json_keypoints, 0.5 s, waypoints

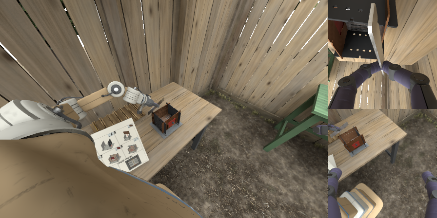R 363 -169 554, 49 47 -73, 62 -78 -8, 126, tips 0 -74 146, 0 74 147. L 476 400 207, 67 -5 -75, 3 100 -3, 0, tips 0 6 145, 0 -7 146. Base. Head 36 46. Camera 80 48 713, 56 41 -72, 59 -81 0
{"right": {"points": [303.4, -224.9, 642.1, 317.2, -111.9, 559.8, 408.3, -225.6, 548.6], "thumb": [0.0, -74.4, 146.1], "index": [0.0, 73.6, 146.7]}, "left": {"points": [396.5, 405.6, 296.7, 476.7, 410.1, 207.0, 476.1, 390.1, 207.6], "thumb": [0.0, 5.7, 144.7], "index": [0.0, -6.8, 145.7]}, "base": [0.0, 0.0, 0.000], "head": [0.627, 0.802]}

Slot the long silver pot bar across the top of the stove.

{"right": {"points": [303.4, -225.4, 641.9, 317.2, -112.3, 559.8, 408.4, -225.9, 548.5]}, "left": {"points": [428.2, 362.9, 279.5, 507.4, 349.8, 189.7, 502.5, 330.4, 190.4], "thumb": [0.0, -17.0, 130.6], "index": [0.0, 27.6, 121.9]}, "base": [-0.1, 0.0, 0.000]}
